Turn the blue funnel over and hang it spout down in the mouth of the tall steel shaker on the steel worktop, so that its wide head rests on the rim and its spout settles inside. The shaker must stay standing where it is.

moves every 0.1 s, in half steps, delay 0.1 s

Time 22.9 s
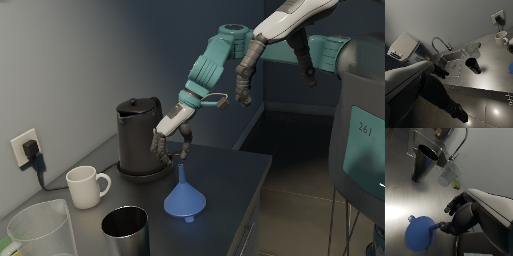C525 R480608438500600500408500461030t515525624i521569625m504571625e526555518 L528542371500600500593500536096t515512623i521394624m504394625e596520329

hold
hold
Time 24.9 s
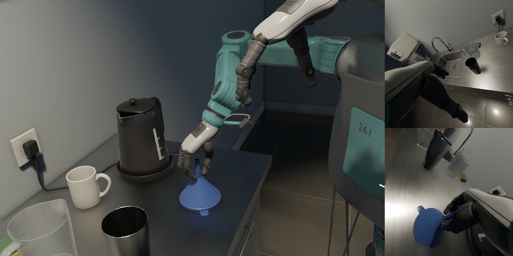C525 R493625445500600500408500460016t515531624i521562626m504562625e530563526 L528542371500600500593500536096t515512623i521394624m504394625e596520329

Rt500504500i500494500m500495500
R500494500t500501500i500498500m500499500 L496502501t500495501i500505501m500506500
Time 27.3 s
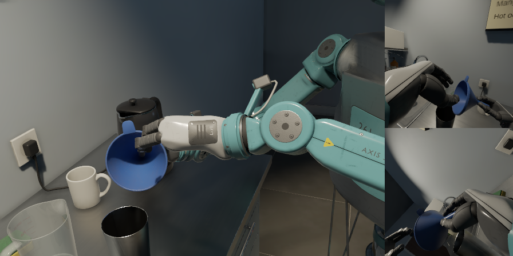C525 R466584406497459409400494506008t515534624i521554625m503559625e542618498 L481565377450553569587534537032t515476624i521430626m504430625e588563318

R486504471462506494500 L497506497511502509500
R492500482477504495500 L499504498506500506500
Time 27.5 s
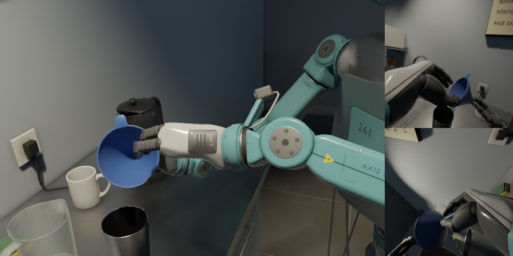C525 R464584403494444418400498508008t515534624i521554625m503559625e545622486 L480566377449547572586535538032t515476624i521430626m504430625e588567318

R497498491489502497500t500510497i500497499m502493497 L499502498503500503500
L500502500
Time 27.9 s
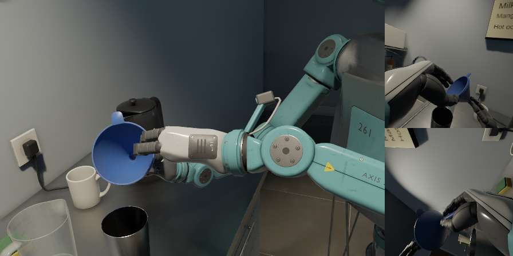C525 R463583402492438422400500510008t515534624i521555625m504559626e547623478 L480566376448544573585536538032t515476624i521430626m504430625e589569318

hold
L496514512499498504500
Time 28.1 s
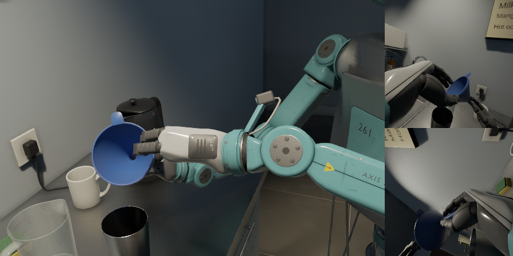C525 R463583402492438422400500510008t515534624i521555625m504559626e547623478 L480566376448544573585536538032t515476624i521430626m504430625e589569318

L489528523498496507500t500498500i500502500m500503500
L484534528500496506500t500497499i500503499m500501499
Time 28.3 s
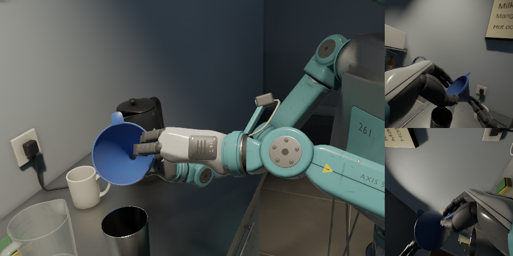C525 R463583402492438422400500510008t515534624i521555625m504559626e547623478 L480568378447544572584538539031t515476624i521430626m504430625e588571318

L484526527t500498500i500503500m500502500
L485520524i500501500
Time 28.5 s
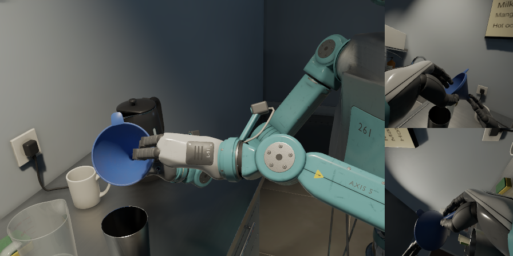C525 R463583402492438422400500510008t515534624i521555625m504559626e547623478 L478571381445543572583539540028t515474624i521432625m504432625e586576321

L486514521501500502500t500497500i500503500m500502500
L490508514t500499500i500502500m500502500
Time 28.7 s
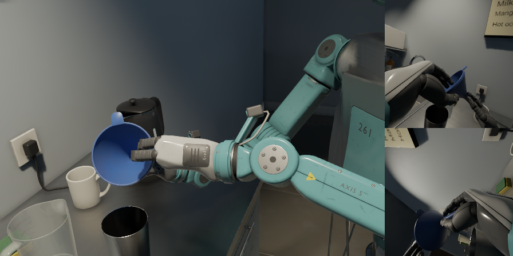C525 R463583402492438422400500510008t515534624i521555625m504559626e547623478 L476573383445543572583540540027t515474624i521433625m504432625e585579323

L492504509t500496500i500505500m500505500
L497502503i500504500
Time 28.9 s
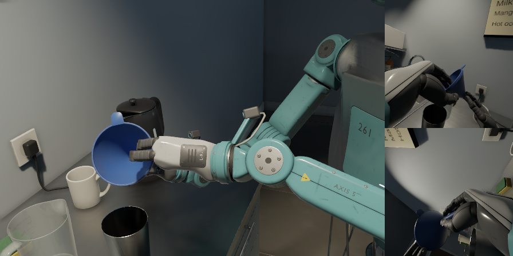C525 R463583402492438422400500510008t515534624i521555625m504559626e547623478 L475574384445542572582540540024t516473624i521435625m504433625e583580325

Lt500496500i500505500m500505500
Lt499496500i500505500m500505500
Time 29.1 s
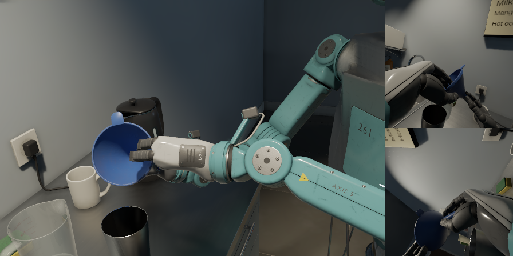C525 R463583402492438422400500510008t515534624i521555625m504559626e547623478 L475574385445542572582540540018t516471624i521438625m504437625e583580325

Li500505500m500505500
Lt500496500i500505500m500505500
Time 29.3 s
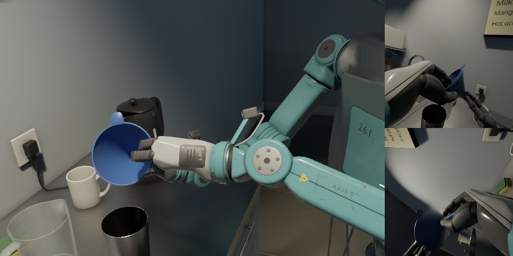C525 R463583402492438422400500510008t515534624i521555625m504559626e547623478 L475574385445542572582540540013t515468624i521441625m504440625e583581325

Lt500496500i500505500m500505500
Lt500496500i500505500m500505500
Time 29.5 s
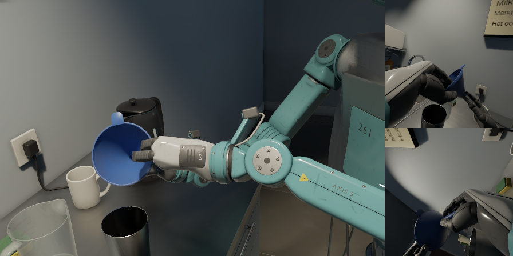C525 R463583402492438422400500510008t515534624i521555625m504559626e547623478 L475574385445542572582540540008t515466624i521444626m504443625e583581325

Lt500496500i500505500m500505500
Lt500496500m500505500
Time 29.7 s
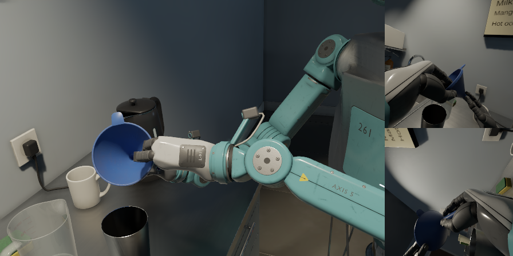C525 R463583402492438422400500510008t515534624i521555625m504559626e547623478 L475574385445542572582540540003t515464624i521446626m504446625e583581325

Rt500505499i500499500m501496499 Lt500498500
Rt500499500i500499500m500499500 Lt500496498i500504498m500501499
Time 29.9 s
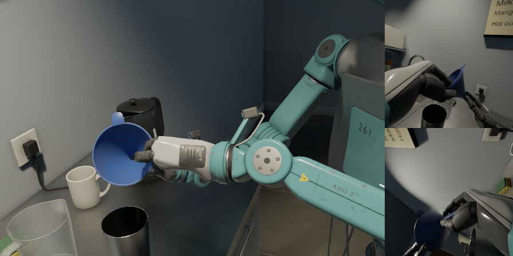C525 R463583402492438422400500510008t515534624i521555625m504559626e547623478 L475574385445542572582540540001t515463625i521448626m504448626e583581325

Ri500501500m500501500 Lt501490497i499507497m500502498
Rt500499500i500501500m500502500 Lt501486495i499508496m500503497
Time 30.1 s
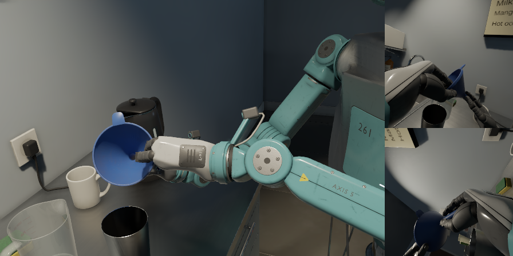C525 R463583402492438422400500510010t515533624i521556625m504560626e547623478 L475574385445542572582540540000t515464625i521448626m504448626e583581325

Rt500499500i500503500m500502500
Rt500498500i500503500m500503500 Li499509497m500504498
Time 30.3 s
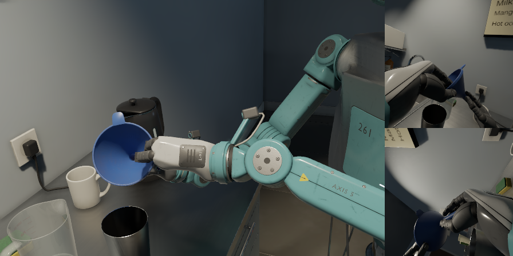C525 R463583402492438422400500510012t515532624i521556625m504562626e547623478 L475574385445542572582540540000t515462624i521449625m504448625e583581325

Rt500495500i500507500m500504499
Ri500507500
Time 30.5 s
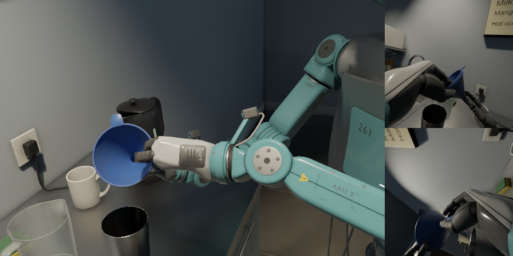C525 R463583402492438422400500510015t515531624i521558625m504563626e547623478 L475574385445542572582540540000t515462624i520448626m504448625e583581325

Rt500498500
hold
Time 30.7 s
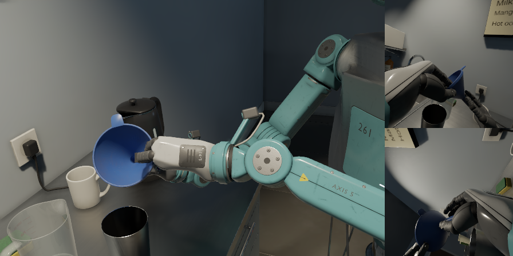C525 R463583402492438422400500510021t515528624i521562625m504565625e547623478 L475574385445542572582540540000t515462624i520449626m504448625e583581325

R501504510t500496500i500506500m500504500
R502514531t500490500i500511500m500510500
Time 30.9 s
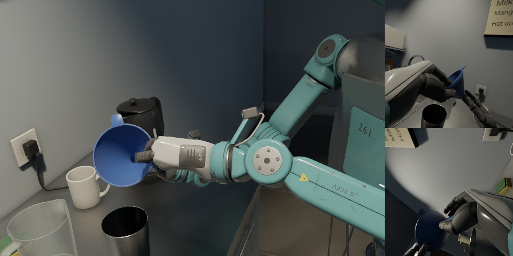C525 R463583402492438422400500510023t515528624i521565625m504566625e547623478 L475574385445542572582540540000t515462624i520449626m504448625e583581325

R501524554t500487500i500514500m500513500 L500498500496500499500
R501530573 L497494499488500502500
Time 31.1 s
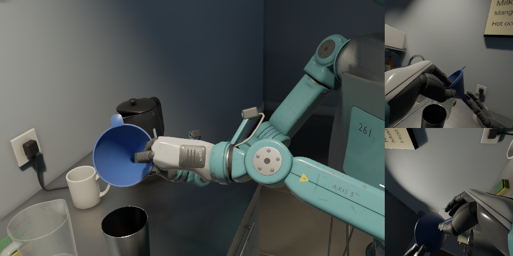C525 R463585406492438422400500510035t515522624i521572625m504572625e547623481 L475574385445542572582540540000t515462624i520449626m504448625e583581325

R504530575500500500500 L496488493476500504500
R502526565 L494484489461502504500
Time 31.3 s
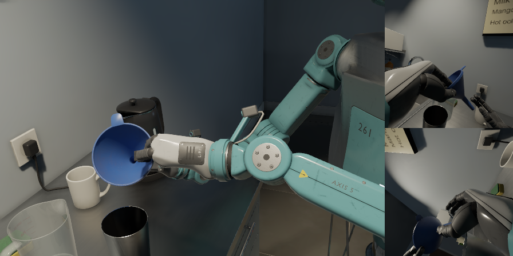C525 R463588414492438422400500510048t515516624i521579625m504579625e548625487 L475573384444546569582543538000t515462624i520449626m504448625e583579325

R502518544 L495480485449502504500e496418493
R501510521e508502512 L495482485443502506500e497416497
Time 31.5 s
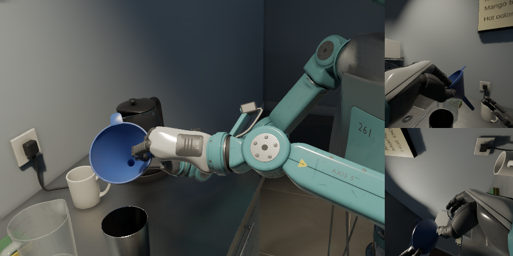C525 R463591420492438422401500510050t515515624i521579625m504579625e550625493 L474572383444555562582550530000t515462624i520449626m504448625e582574324

L492488484441502507500
L493496485439502506500
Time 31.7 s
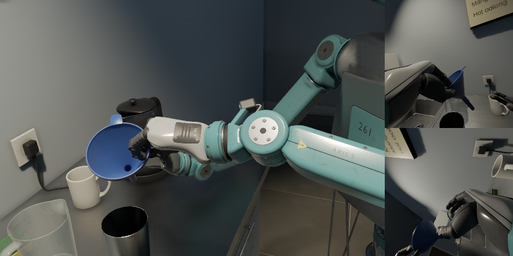C525 R464592421492438422400500510050t515515624i521580625m504579625e550625495 L473570381443565550580557518000t515462624i520449626m504448625e582565324

L493498485441502505500
L494504487443502506500
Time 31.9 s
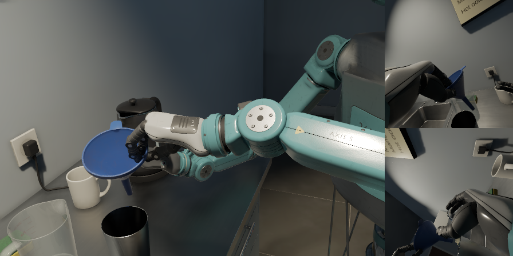C525 R464592421492438422400500510050t515515624i521580625m504579625e551626494 L472571379442574535579561504000t515462624i520449626m504448625e582558325

L494506489453502505500
L496506493467502503500
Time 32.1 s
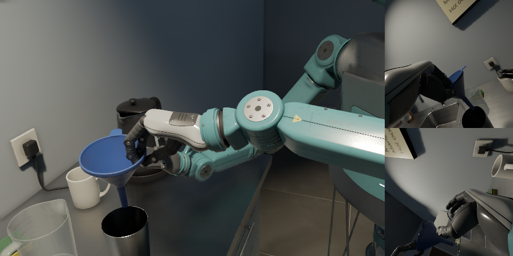C525 R464592421492438422400500510050t515515624i521580625m504579625e551626494 L472571377440578520578562492000t515462624i520449626m504448625e581554326

L499504496482500502500
hold
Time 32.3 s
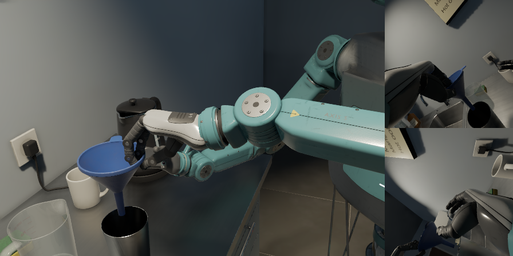C525 R464592421492438422400500510050t515515624i521580625m504579625e551626494 L471572376440579514578561486000t515462624i520449626m504448625e581552327

hold
hold
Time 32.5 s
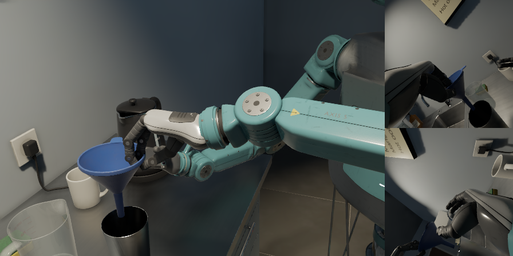C525 R464592421492438422400500510050t515515624i521580625m504579625e551626494 L471572376439579511577562484000t515462624i520449626m504448625e581551327

L500530500503500497500
L498562501505500496500e497536497
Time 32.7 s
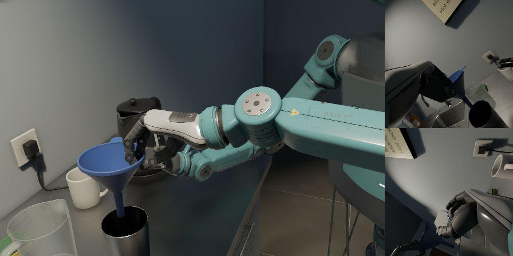C525 R464592421492438422400500510050t515515624i521580625m504579625e551626494 L471572376440579511577561484000t515462624i520449626m504448625e581551327

R500500500 L498576501506500498500e498548494
L499572503504500499500
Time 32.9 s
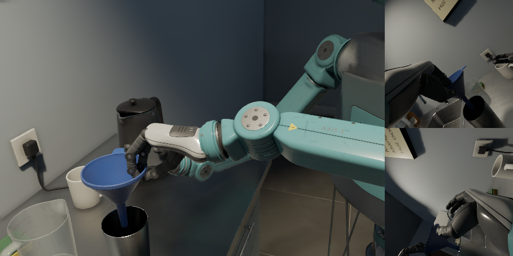C525 R464592421492438422400500510050t515515624i521580625m504579625e551625494 L471580376441580513578560486000t515462624i520449626m504448625e580555327

L501566502504500499500
L500558500
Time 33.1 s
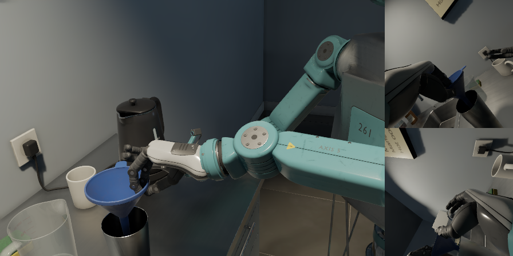C525 R464592421492438422400500510050t515515624i521580625m504579625e551626494 L471587376441580514579560486000t515462624i520449626m504448625e580560326

L501550497502500499500
L500540500
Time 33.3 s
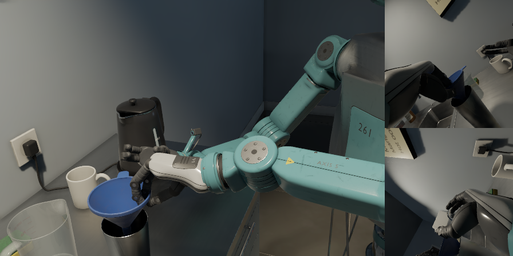C525 R464592421492438422400500510050t515515624i521580625m504579625e551626494 L471593376441580515579560487000t515462624i520449626m504448625e580565326

L500528500
L501518502
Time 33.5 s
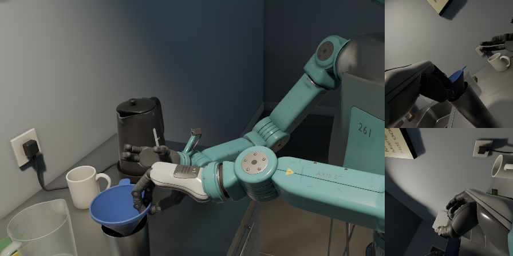C525 R464592421492438422400500510050t515515624i521580625m504579625e551626494 L471596376442580515579560487000t515462624i520449626m504448625e580569326

L500512500
L500506500
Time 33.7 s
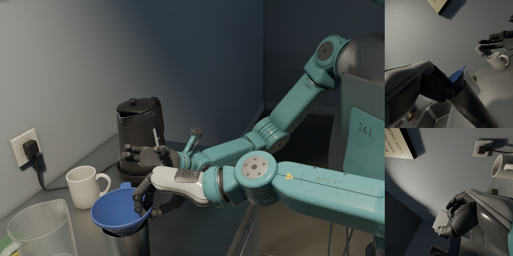C525 R464592421492438422400500510050t515515624i521580625m504579625e551626494 L471599376442580515579560487000t515462624i520449626m504448625e580570326

hold
hold
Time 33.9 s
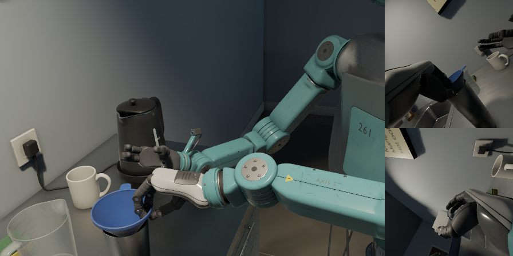C525 R464592421492438422400500510050t515515624i521580625m504579625e551626494 L471599376442580515579560487000t515462624i520449626m504448625e580571327

Lt500494498i500505498m500502499
Lt500501500i500501500m500501500
Li500499500m500499500
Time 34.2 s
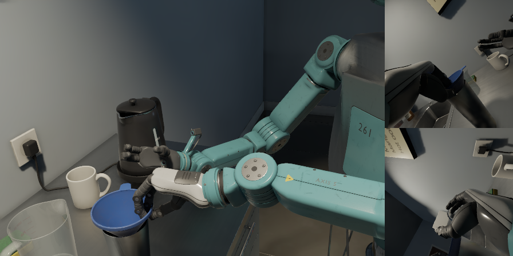C525 R464592421492438422400500510050t515515624i521580625m504579625e551626494 L471599376442580515579560487000t515462624i520449626m504448625e580571326

Lt500501500i500498500m500498500
Lt500501500i500495501m500497500
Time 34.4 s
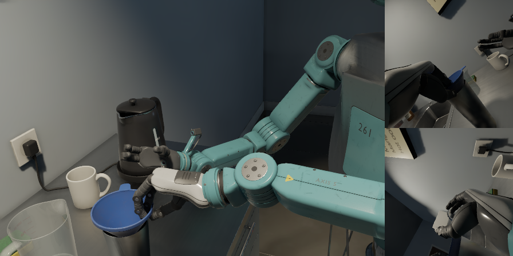C525 R464592421492438422400500510050t515515624i521580625m504579625e551626494 L471599376442580515579560487001t515464624i520448626m504448625e580571326

Lt500502500i500495500m500497500
Lt501506499i500485500m500492500
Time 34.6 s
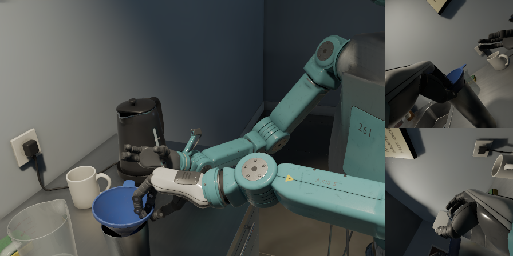C525 R464592421492438422400500510050t515515624i521580625m504579625e551626494 L471599376442580515579560487003t514465624i520449626m504446625e580571326

Lt501507499i500489497
Lt501504500i501489498m500494500
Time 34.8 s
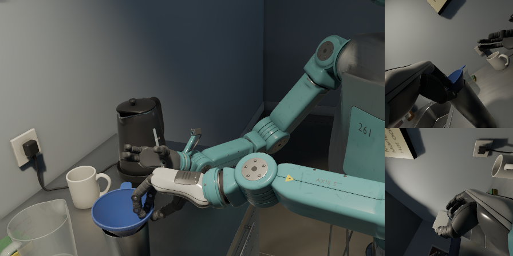C525 R464592421492438422400500510050t515515624i521580625m504579625e551626494 L471599376442580515579560487008t515467624i520445627m504444625e580571326

Lt500500501i501497499
L506494498t500503500i501495501m500494500
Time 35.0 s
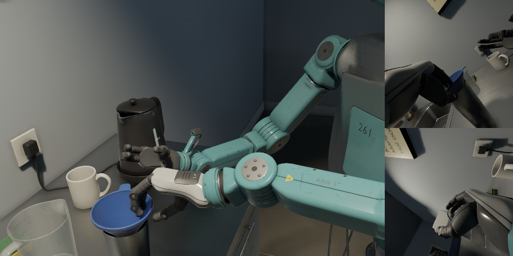C525 R464592421492438422400500510050t515515624i521580625m504579625e551626494 L471599376442580515579560487018t515471624i520438624m504439625e580571326

L518480496t500503500
L529466492t500505500i500495500m501493500
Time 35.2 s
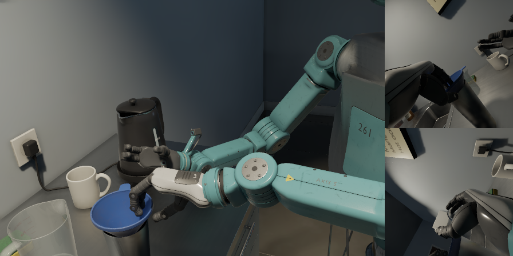C525 R464592421492438422400500510050t515515624i521580625m504579625e551626494 L472599376442580515579560487020t515471624i521436625m504437625e580571326

L540460489t500509500i500491500m501490500
L551460487t500514500i500486500m500486500e536468463
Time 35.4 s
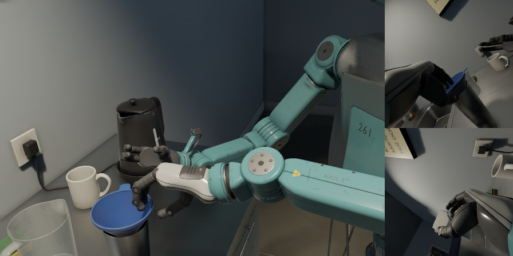C525 R464592421492438422400500510050t515515624i521580625m504579625e551626494 L475596375441580515579560487026t515474624i521433625m504433625e582569324

L562460484t500515500i500485500m500486500
L564460483i500490500
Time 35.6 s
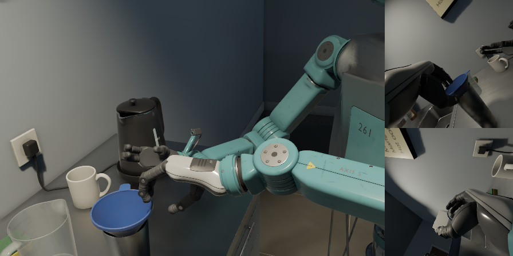C525 R464592421492438422400500510050t515515624i521580625m504579625e551626494 L480591374441580515579560487040t515480624i521425625m504425625e586566320

L562464484
L549470488
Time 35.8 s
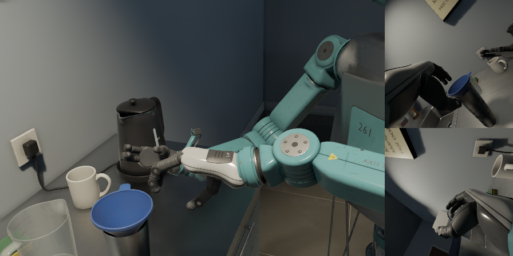C525 R464592421492438422400500510050t515515624i521580625m504579625e551626494 L485588373441580515579561487054t515487624i521418625m504418625e591564316

L535480491
L520490496
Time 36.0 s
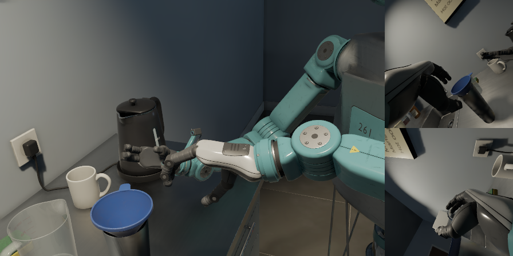C525 R464592421492438422400500510050t515515624i521580625m504579625e551626494 L492584371441580515579560487060t515490624i521416625m504416625e595562313

L508496497
hold
